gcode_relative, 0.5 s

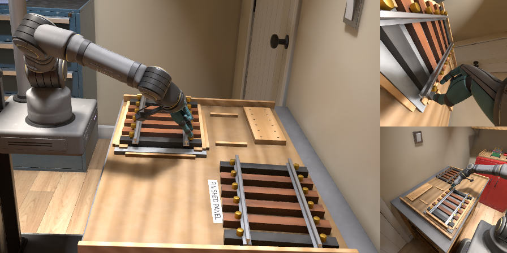R 485 -204 80, 50 -2 -86, 11 99 4, 16, tips 12 20 104, 15 61 106, 6 37 57. Base. Camera 421 -1274 578, 5 91 -41, 100 -3 6

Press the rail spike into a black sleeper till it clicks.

G91 G1 X0.5 Y-0.2 Z6.9 A0.0 B0.0 C0.0 S15.6
M100 (thumb) 0.9 -0.5 0.0
M100 (index) -1.4 -2.7 0.0
M100 (middle) 0.0 -0.2 3.0
